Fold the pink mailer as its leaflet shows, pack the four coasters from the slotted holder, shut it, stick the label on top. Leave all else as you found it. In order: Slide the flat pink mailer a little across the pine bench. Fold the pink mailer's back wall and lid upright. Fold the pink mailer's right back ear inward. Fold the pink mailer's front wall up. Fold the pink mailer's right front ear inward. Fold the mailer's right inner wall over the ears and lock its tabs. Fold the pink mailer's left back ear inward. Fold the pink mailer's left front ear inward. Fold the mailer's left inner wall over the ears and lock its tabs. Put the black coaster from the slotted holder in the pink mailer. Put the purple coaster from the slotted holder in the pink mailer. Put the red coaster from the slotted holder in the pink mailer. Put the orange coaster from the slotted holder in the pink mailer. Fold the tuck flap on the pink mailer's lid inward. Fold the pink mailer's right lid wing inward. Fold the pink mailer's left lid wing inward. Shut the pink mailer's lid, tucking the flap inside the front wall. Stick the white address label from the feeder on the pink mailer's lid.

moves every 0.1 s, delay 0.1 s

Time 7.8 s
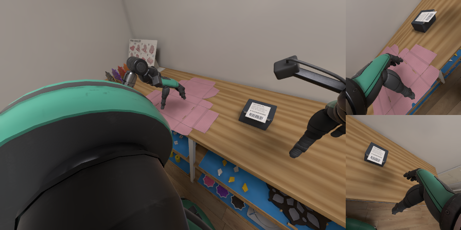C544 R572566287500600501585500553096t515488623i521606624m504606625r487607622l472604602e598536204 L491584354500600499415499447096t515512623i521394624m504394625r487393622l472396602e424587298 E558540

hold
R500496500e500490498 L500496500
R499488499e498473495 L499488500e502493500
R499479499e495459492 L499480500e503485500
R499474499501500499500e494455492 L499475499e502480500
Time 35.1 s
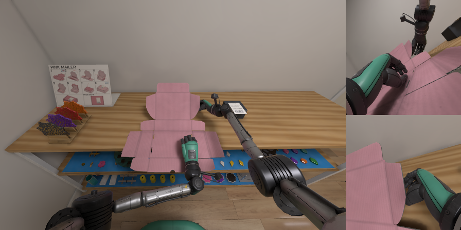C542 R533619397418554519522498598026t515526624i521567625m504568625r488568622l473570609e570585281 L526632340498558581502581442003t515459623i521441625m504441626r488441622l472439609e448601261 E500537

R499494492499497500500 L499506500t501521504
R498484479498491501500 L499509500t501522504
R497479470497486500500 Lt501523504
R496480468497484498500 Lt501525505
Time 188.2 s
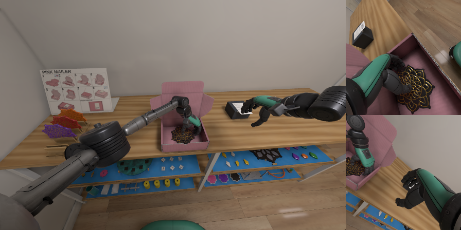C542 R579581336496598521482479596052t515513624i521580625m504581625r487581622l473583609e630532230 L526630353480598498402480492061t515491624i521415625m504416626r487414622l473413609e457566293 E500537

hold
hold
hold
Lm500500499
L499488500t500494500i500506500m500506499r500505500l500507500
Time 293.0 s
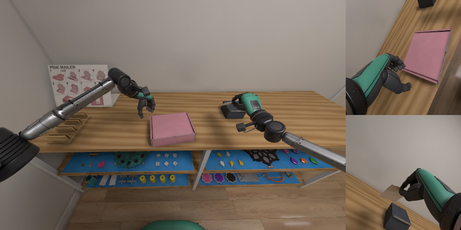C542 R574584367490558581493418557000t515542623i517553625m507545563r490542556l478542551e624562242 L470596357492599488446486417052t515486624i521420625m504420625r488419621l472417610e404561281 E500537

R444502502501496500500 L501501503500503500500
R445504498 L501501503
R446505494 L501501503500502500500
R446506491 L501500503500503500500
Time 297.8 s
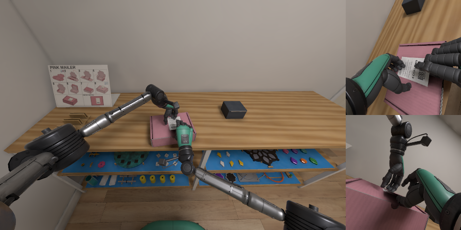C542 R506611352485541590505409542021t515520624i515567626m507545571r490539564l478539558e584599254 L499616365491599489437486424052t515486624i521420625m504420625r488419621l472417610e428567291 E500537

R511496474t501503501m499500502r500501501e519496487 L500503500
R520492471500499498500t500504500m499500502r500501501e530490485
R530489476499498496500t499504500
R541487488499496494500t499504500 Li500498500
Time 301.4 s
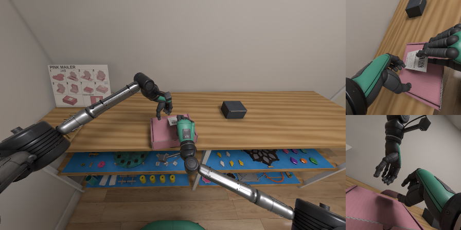C542 R507604350484547587503412548015t515526624i515567626m506544574r490540566l478539559e589597254 L493602358491599489438486423052t515487624i521420626m504419625r488419621l472417610e420563289 E500537

R501515497490500498500 L516513496
R500514498489500498500 L512514495
R500513499489500498500t501501500 L511515495
R499510500492500498500 L509512496
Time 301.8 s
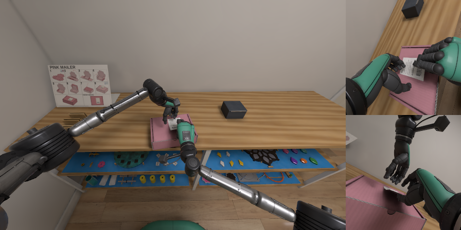C542 R508611349486560579501421561014t515526625i515567626m506544574r490540566l478539559e589597253 L500608357491599489438486423052t515487624i521420626m504419625r488419621l472417610e423566290 E500537

R500505500496500499500
R500501500
hold
hold
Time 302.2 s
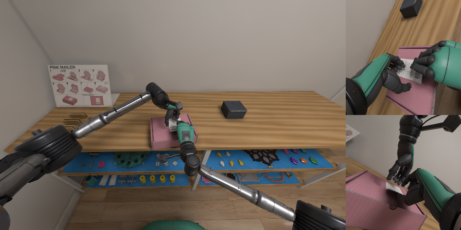C542 R507612349486563577500423564014t515527624i515567626m506544574r490540566l478539559e589597253 L501610356491599489438486423052t515487624i521420626m504419625r488419621l472417610e424567289 E500537

L500509500
L500518500
L500518500
Rt500499500 L500513500
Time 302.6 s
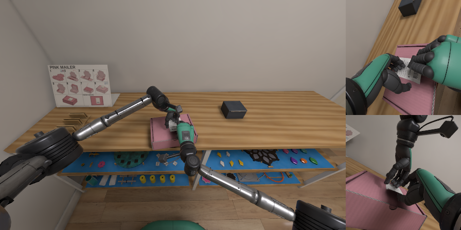C542 R507612349486563577500423564014t515527624i515567626m506544574r490540566l478539559e589597253 L501615356491599489438486423052t515487624i521420626m504419625r488419621l472417610e424568289 E500537

L500508499
hold
Li500497500
hold
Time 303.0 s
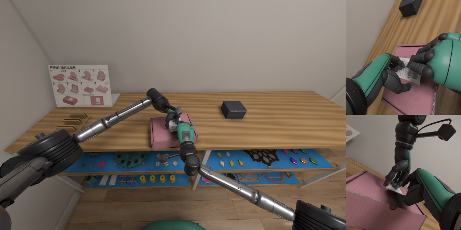C542 R507612349486563577500423563015t515526625i515567626m506544574r490540566l478539559e589597254 L501615357493599490437488423051t515487624i521422625m504420625r488419621l472417610e424569289 E500537

R500500500499500500500 Li500496500
R500500501496500499500 Li500495501m500500501
R500499500493500498500
R501499498492500499500t501501500
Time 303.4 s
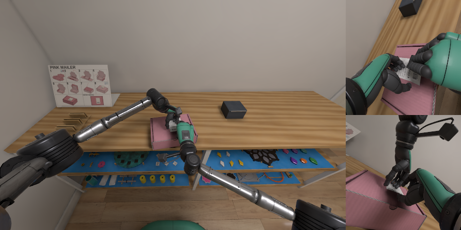C542 R507613349487567573499426567015t515526625i515567626m506544574r490540566l478539559e589597255 L501615357493599490437488423051t515487624i521422625m504420625r488419621l472417610e424569288 E500537

R501499496493500499500 Li500494501
R502500494495500499500
R501500493496500499500t499500500
R502500491 Li501493501
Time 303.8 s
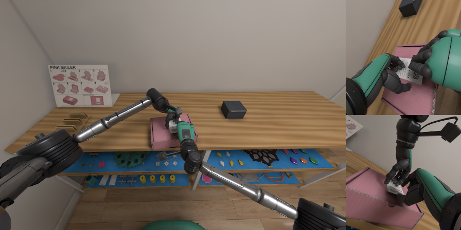C542 R508613346488572568498431573014t516527625i515567626m506544574r490540566l478539559e590596255 L501615357493599491437488423051t515487624i521422625m504419625r488419621l472417610e424569289 E500537

R502499490
R502500494
L499508499i501492500
R500501501
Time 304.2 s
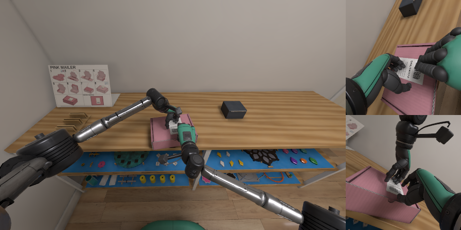C542 R509612343488573567498432574014t515527625i515567626m506544574r490540566l478539559e592596253 L501615357493599491437488423051t515487624i521421625m504419625r488419621l472417610e424569289 E500537

Li501492500
hold
Li501491500
R501500502
hold
R501501502 Li501491501
hold
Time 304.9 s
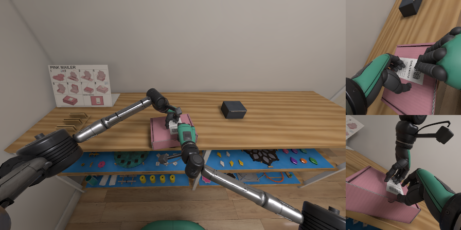C542 R509612343488573567498432574014t515527625i515567626m506544574r490540566l478539559e591596253 L501615357493599491437488423052t515487624i521420625m504419625r488419621l472417610e424569289 E500537

Lm500501501
hold
R504493497t500495500i500505500 L499504500i500491500m500501500
R509479491t500490500i500510500 L499497500
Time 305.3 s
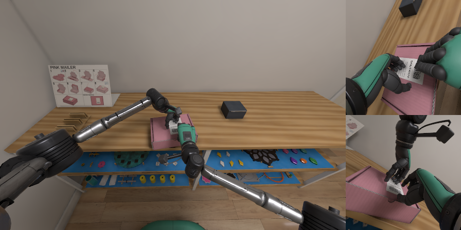C542 R509611342488573567498432574015t515526625i515568626m506544574r490540566l478539559e592596253 L501615357493599490437488423052t515487624i521420626m504420626r488419621l472417610e424569289 E500537

R519472489502498499500t500485500i500515500e525484496 L499493506i500491500
R532475491504496498500t501483500i500517500 L498494514i500498500
R541480496505495497500t500482500i500518500 L498500515i500506500
R545485499506495497500t500481500i500518500 L499508508i500508500m500499500
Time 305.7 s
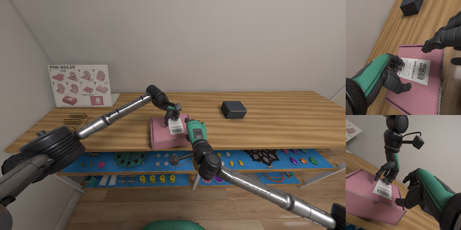C542 R521601339487570570493429570044t515507625i515588626m506544574r490540566l478539559e606586249 L500614361491599489437486423055t515487624i521413626m504420626r488419621l472417610e427568290 E500537

R546487504506496498500t500484499i500516498 L499509502
R546489507505497499500t500487498i500511498 L499505500
R546490510504499499500i500506498 L499500499i500502500
R547491511503500500500 L499493498
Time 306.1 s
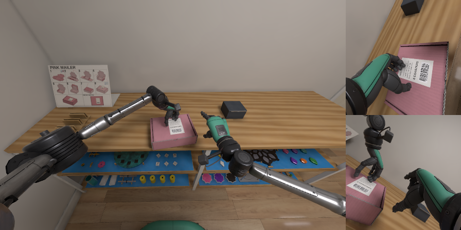C542 R541596342486565575488424564069t515489623i515603625m506544574r490540566l478539559e621569241 L500615361492599489437486423053t515487624i521418626m504420626r488419621l472417610e427568290 E500537

R547491513503500501500 L502490487i500502500e491496499
R546491513503500501500 L506495467e483502494
R535492509503500500500 L507505463e484507491
R517496503 L504511479
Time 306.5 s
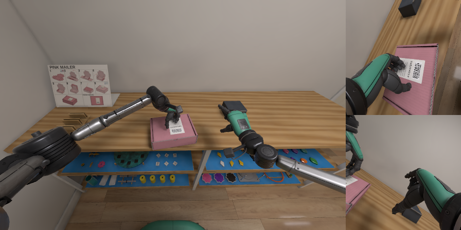C542 R560592346485562577488421561072t515488623i515605624m506544574r490540566l478539559e627555237 L502614351491599490438486423052t515487624i521420626m504419626r488419621l472417610e421569288 E500537

R504499501 L501511495
hold
L500500499i500499500
L500493498i500498500
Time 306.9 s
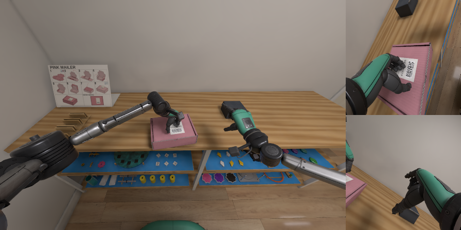C542 R561592347485561577488421560072t515488623i515605624m506544574r490540566l478539559e627555236 L502616350492599490438487423051t515487624i521421625m504420625r488419621l472417610e421570287 E500537

L502491491i500498500
L504495478i500499500
L504504475
L502510486
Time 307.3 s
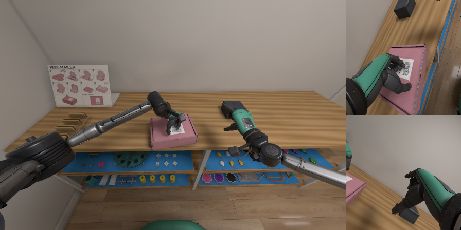C542 R561592347485561577488421560072t515488623i515605624m506544574r490540566l478539559e627555236 L503614343491599489438486423052t515487624i521419625m504419626r488419621l472417610e419570286 E500537

L501511496
hold
L499504502
L498504507
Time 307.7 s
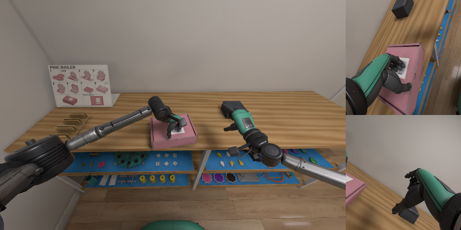C542 R561592347485561577488421560072t515488623i515605624m506544574r490540566l478539559e627555237 L504616342492599490438487423051t515487624i521421625m504421625r488419621l472417610e419571285 E500537

L497503512
L496503515
L496503512i499497500m500497500
L497503507
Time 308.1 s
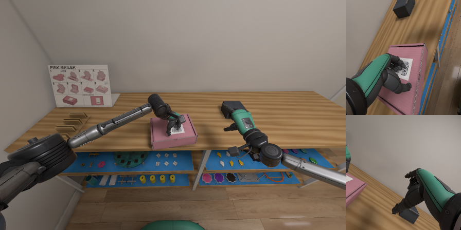C542 R561592347485561577488421560072t515488623i515605624m506544574r490540566l478539559e627555237 L503616347492599489437487423050t515487624i522422625m504421625r488419621l472417610e420571286 E500537

Li499496500
Li499495501m499497501
hold
L505503497i499495501
L516504489i499494500m500497501
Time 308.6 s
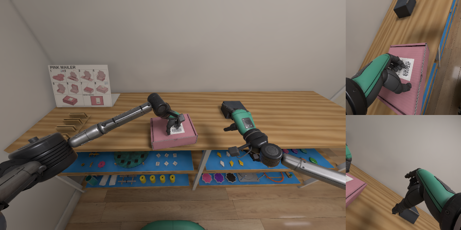C542 R561591347485561578488421560072t515488623i515605624m506544574r490540566l478539559e627555237 L503616347492599490437487423051t515487624i521422625m504420625r488419621l472417610e421571286 E500537

L513504485i500494500
L493504486
L477504495i501498500
L474504507i501502500m500501500
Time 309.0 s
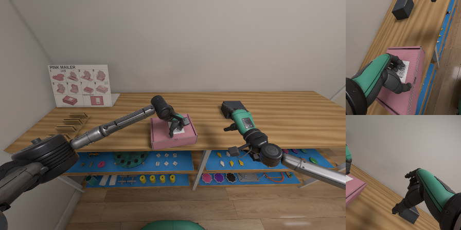C542 R561592347485561577489421560072t515488623i515605624m506544574r490540566l478539559e627555236 L504616342492599490438487423056t515487624i520414625m504417625r488419621l472417610e417572284 E500537

L481503518i501503500
L491503526i501503500m500501500
L506503525i500502500
L521503517m500500501e524495513
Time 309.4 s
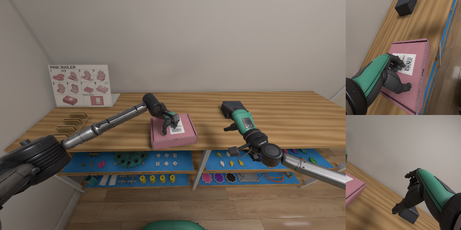C542 R561591347485561577488421560072t515488623i515605624m506544574r490540566l478539559e627555237 L499616350492599489437487423051t515487624i522421625m504420625r488419621l472417610e420570286 E500537

L524502515
L514502521i500497501
L500502525i500496501m500497501
L488502522m500496501
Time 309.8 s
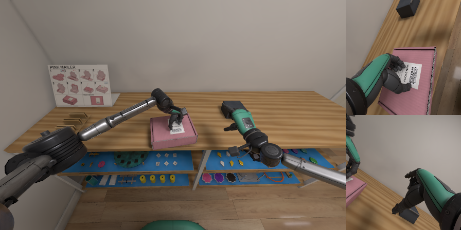C542 R561591347485561578489421560072t515488623i515605624m506544574r490540566l478539559e627555237 L506615358492599489437486423050t515487624i521422625m504422625r488419621l472417610e429568291 E500537

L478502514i499495501m500496501
L469503504i499496500
L472503498
L484504498m500499500
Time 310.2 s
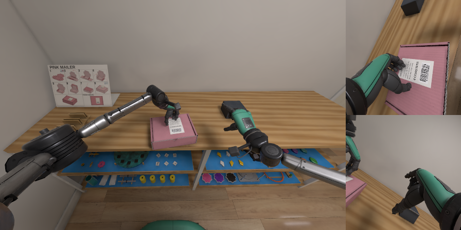C542 R561591347485561577489421560072t515488623i515605624m506544574r490540566l478539559e627555236 L497615362492599490437487423054t515487624i521417626m504418626r488419621l472417610e423568289 E500537

Li500501500
Li500502500
Lm499500500
L498495498500500500500i500502500m499500500
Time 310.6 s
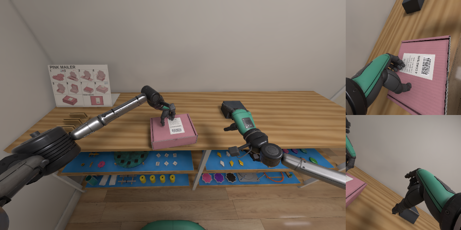C542 R561591347485561577489421560072t515488623i515605624m506544574r490540566l478539559e627555237 L495615362492599490437487423054t515487624i521417626m504418626r488419621l472417610e423568289 E500537

L497481494502499499500i500503500m499500500
L497476488506499496500m500501500
L496485480510499493500i500501500
L495495473513498490500e462509473
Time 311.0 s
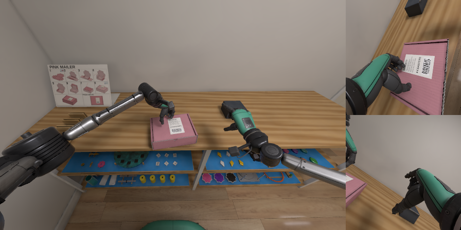C542 R561591347485561577488421560072t515488623i515605624m506544574r490540566l478539559e627555236 L494608358496600496438495422052t515487624i521420626m504419626r488419621l472417610e414568284 E500537

L494498471514498489500
L494499471514498489500
L495500472514498490500
L495500472513499490500
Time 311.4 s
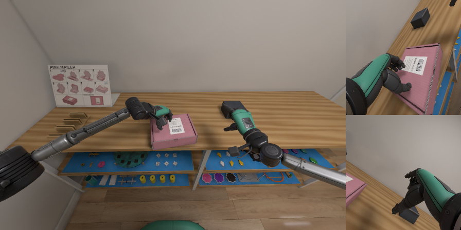C542 R561592347485561577488421560072t515488623i515605624m506544574r490540566l478539559e627555236 L492607347512598518442521421052t515487624i521420626m504419626r488419621l472417610e400573270 E500537

L495500472513499489500
L495503472514499489500
L496508473514499490500
L497518479510499493500
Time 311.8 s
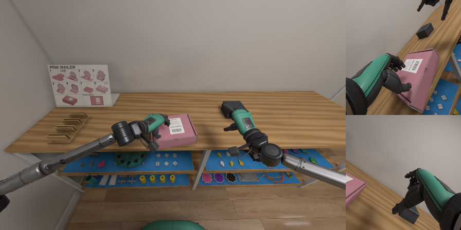C542 R561592347485561577488421560072t515488623i515605624m506544574r490540566l478539559e627555236 L490607336526589538449546427052t515487624i521420626m504419626r488419621l472417610e392578253 E500537

L499532489505500496500
L499532503
L497517514
L495504520
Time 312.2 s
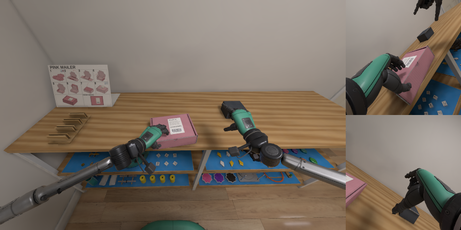C542 R561592347485561577488421560072t515488623i515605624m506544574r490540566l478539559e627555237 L490618334530585544452553430052t515487624i521420626m504419626r488419621l472417610e393583247 E500537

L495500522
L496500517t499499500
L499500508
L500500502
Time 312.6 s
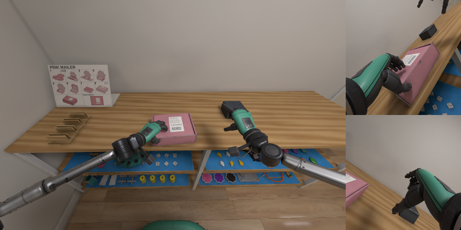C542 R561591347485561577488421560072t515488623i515605624m506544574r490540566l478539559e627555236 L488618341530585544452553430053t516488624i521420626m504419626r488419621l472417610e394582251 E500537

hold
hold
L494487494500499500500t499505501i500494500m500495500r500494500l500494500
L487474489499498501500t499512501i500488500m500489500r500489500l500489498
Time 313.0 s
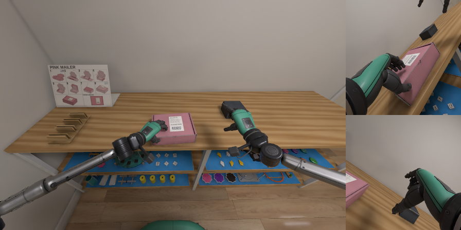C542 R561592347485561577488421560072t515488623i515605624m506544574r490540566l478539559e627555236 L488618341530585544452553430053t515487624i521420626m504419626r488419621l472417610e394582251 E500537

L479467494498497501500t500517500i500484500m500484500r500484500l500487496e478471499
L471465503497495502500t500517499i500486500m500483500r500486500l501490496
L465466508496494502500t501514498i500486499m500485500r500488500l501492496
L462469507496493502500l500493496
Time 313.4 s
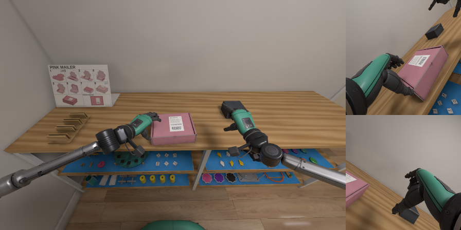C542 R561591347485561577488421560072t515488623i515605624m506544574r490540566l478539559e627555236 L475602340525587542456549425094t515508624i521400626m504399626r488400622l473402606e384568250 E500537

L459473505496491502500i500494499r500494500l499493496
L458476502497491502500r500496500
L457478501497490501500
L459480501497491501500
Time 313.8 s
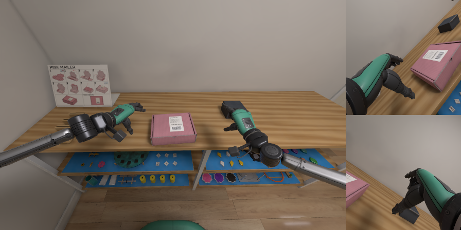C542 R561591347485561577488421560072t515488623i515605624m506544574r490540566l478539559e627555236 L457592342517590540466544417096t515512623i521396625m504394626r488394622l473398604e377554244 E500537

L474488501498494501500
L491495501
hold
hold
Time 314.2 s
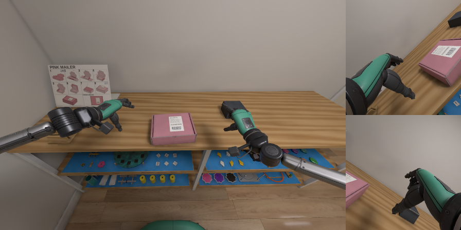C542 R561592347485561577488421560072t515488623i515605624m506544574r490540566l478539559e627555236 L450589342514591540470542414096t515512623i521396625m504394626r488393622l473398604e375550241 E500537

hold
hold
hold
hold
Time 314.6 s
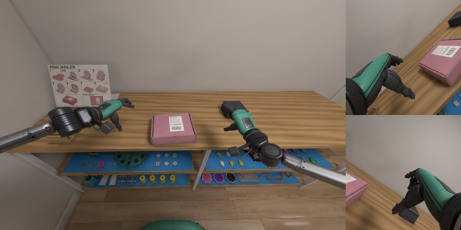C542 R561591347485561577488421560072t515488623i515605624m506544574r490540566l478539559e627555236 L450589342514591540470542414096t515512623i521396625m504394626r488393622l473398604e375550241 E500537

hold
hold
hold
hold
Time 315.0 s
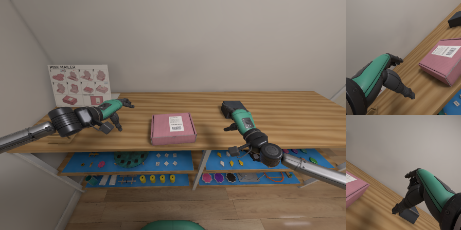C542 R561592347485561577488421560072t515488623i515605624m506544574r490540566l478539559e627555236 L450589342514591540470542414096t515512623i521396625m504394626r488393622l473398604e375550241 E500537

done
